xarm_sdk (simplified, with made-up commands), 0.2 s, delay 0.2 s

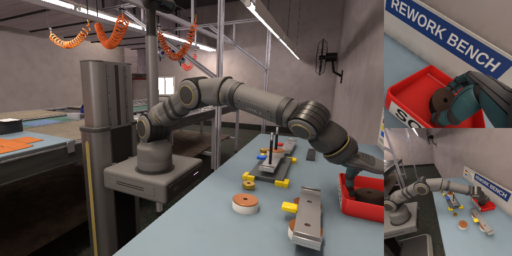R 703 -97 25, 15 29 -95, 99 0 15, 46, tips 13 8 105, 17 67 106, 3 66 105. Base. Camera 582 -698 258, -45 87 -19, 89 46 0
arm.set_servo_cartesian([702.6, -97.1, 24.8, 170.8, -16.5, 92.7])
arm.set_gripper_position(489)
arm.move_thumb(13.5, 7.8, 104.7)
arm.move_index(17.2, 66.9, 105.9)
arm.move_middle(2.8, 66.5, 105.5)
base.move(0.0, 0.0, 0.0)

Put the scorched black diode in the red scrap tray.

arm.set_servo_cartesian([702.1, -97.1, 36.2, 170.9, -16.5, 92.7])
arm.set_gripper_position(675)
arm.move_thumb(13.4, -0.6, 104.7)
arm.move_index(17.3, 77.8, 105.6)
arm.move_middle(2.9, 78.2, 105.4)
